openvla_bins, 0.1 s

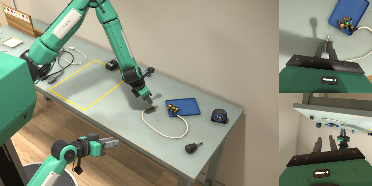R -102 189 1148, 75 -6 66, -66 -14 74, 26. L 46 35 1475, 39 58 72, 44 57 -70, 22. Camera 1836, -1 -76 -65

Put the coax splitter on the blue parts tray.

128 128 128 128 128 128 60 131 130 130 128 131 131 58
